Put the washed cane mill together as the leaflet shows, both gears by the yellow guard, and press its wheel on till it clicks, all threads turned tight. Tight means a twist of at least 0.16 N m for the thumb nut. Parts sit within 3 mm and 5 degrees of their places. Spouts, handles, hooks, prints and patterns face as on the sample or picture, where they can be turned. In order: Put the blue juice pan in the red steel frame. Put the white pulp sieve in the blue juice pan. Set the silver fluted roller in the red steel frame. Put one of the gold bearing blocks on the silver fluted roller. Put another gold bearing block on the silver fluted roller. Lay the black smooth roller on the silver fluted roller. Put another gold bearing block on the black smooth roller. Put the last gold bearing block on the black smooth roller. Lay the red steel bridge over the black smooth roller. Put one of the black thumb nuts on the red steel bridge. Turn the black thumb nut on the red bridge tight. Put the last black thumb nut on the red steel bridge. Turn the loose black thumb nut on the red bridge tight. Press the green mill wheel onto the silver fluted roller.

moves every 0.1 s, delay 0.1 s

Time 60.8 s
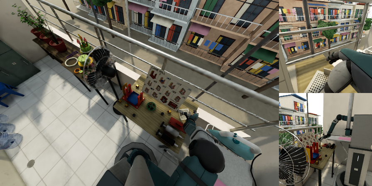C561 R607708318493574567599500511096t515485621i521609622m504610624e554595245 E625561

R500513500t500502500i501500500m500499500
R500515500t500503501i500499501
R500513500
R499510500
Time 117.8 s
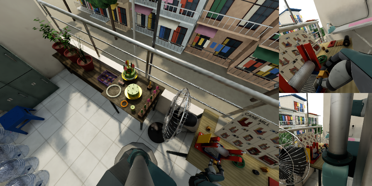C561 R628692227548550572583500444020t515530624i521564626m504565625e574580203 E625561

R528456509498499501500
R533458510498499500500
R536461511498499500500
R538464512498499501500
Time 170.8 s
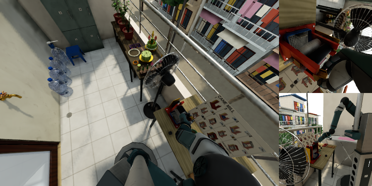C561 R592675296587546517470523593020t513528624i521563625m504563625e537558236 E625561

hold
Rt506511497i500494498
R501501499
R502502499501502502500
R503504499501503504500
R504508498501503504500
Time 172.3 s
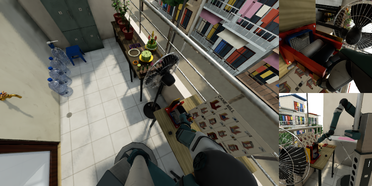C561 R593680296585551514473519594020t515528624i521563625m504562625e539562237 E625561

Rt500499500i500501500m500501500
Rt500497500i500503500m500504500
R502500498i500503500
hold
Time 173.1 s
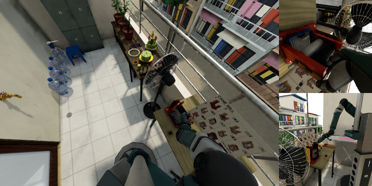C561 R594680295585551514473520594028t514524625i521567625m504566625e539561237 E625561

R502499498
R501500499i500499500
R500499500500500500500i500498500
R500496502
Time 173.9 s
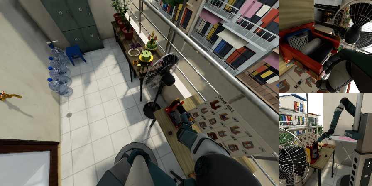C561 R592674295585551514473519594027t514524625i521566625m504567625e536556234 E625561

R494486497t501501500i500501500m500501500
R498493499i500502500
R499498500
Rm500501501
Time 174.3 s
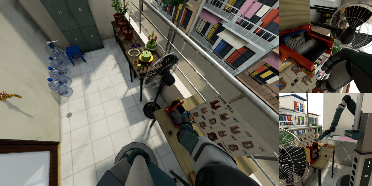C561 R590669294585551515472519594028t515525625i521567625m504567625e534553232 E625561

hold
R501501500
R503505501
R505510502
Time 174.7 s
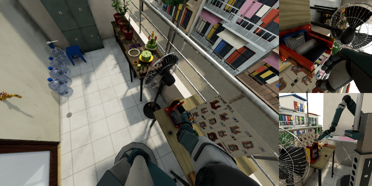C561 R591670294585551515472519594028t515525625i521568625m504568626e535554232 E625561

R507515503
R508517503500501500500
R506516502
R502513501
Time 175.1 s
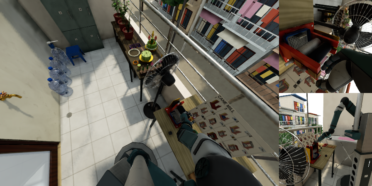C561 R594677295585551514473520594028t515525625i521568625m504568626e538559236 E625561

R501507499
R501502497
R501500497500501500500
R501500498
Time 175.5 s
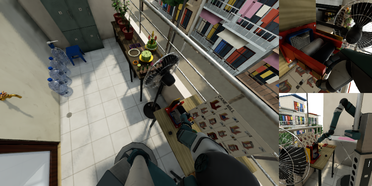C561 R594679295585551513474520594029t515525625i521569625m504568626e539561236 E625561

hold
R500500501
R499496502500499500500
R497491502
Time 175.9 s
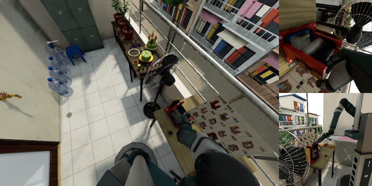C561 R594679295585551513474520594029t515525625i521569625m504568626e539561236 E625561

R494484500
R491479497500499500500
R492480496
R494485497
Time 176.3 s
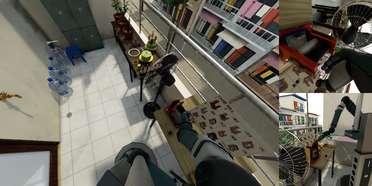C561 R591671294585551514472520594029t515525625i521568625m504568626e535554233 E625561

R497493499
hold
hold
R503500495501501500500t500495500i500506500m500506500
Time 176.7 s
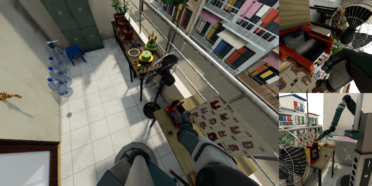C561 R590669294585551515472520594029t515525625i521568625m504568626e534553231 E625561

R508499489501503501500t500493500i500508500m500508500
R515499481501507503500i500506500
R522499473501510504500
R529499466502512505500
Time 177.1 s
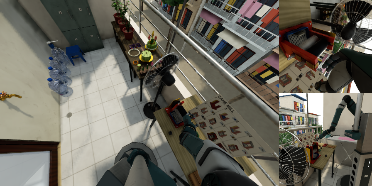C561 R596669286584554508480517597042t515518625i521575625m504576626e537552228 E625561

R534500461502515506500
R537501460503516506500
R537503460503516506500
R536509461503515505500
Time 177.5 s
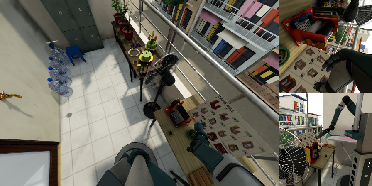C561 R611670269578562492501512599043t515518625i521575625m504576626e543551221 E625561

R535517463503514505500
R534525465503513504500
R531531468503512504500
R528536471502511504500
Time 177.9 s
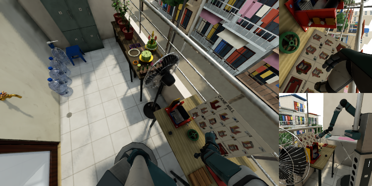C561 R625680254571568480520508598043t515518625i521575625m504576626e554559218 E625561

R527538473502510503500
R526539474503510502500
R525539475503509502500
R521536479502507502500
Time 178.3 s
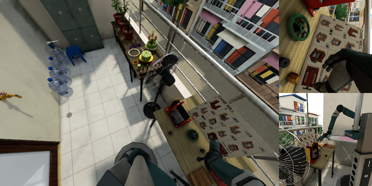C561 R636698243564572472534506594043t515518625i521575625m504576626e566574215 E625561

R515532484501506502500
R508524491
R503515497
R501507499
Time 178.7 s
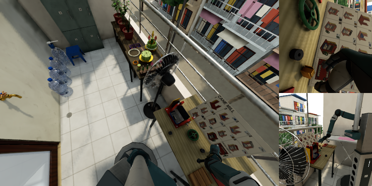C561 R641708238561573470539505592043t515518625i521575625m504576626e571583214 E625561

hold
hold
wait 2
R499504500501501501500t500505500i500495500m501495500
R499510500t500505499i500498500m501498499
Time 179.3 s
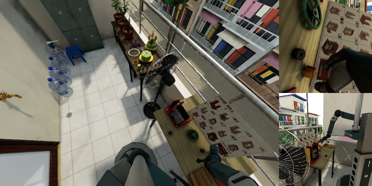C561 R641709238561573470539505592043t515518625i521575625m504576626e572584214 E625561

R500514500t500504500i500497500m500496500
R500516500t500503500m500498500
R500514500t500499500i499500500m499500500
R499512500t500503499i500497499m500499499
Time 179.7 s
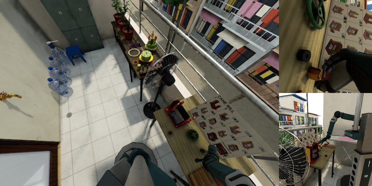C561 R641716238560574470540505592033t515523624i521572625m504572626e573590215 E625561

Rt500499500i500499500m500499500
R499502500
hold
hold
Rt500504500i500496500m500495500
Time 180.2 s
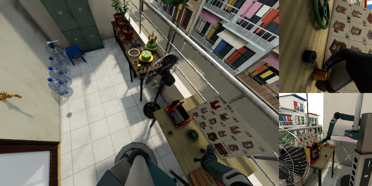C561 R640718238560574470540505592033t515523624i521571625m504571625e574592215 E625561

hold
Rt500504500i500495500m500495500
Rt500504500i500495500m500495500
Rt500504500i500495500m500495500
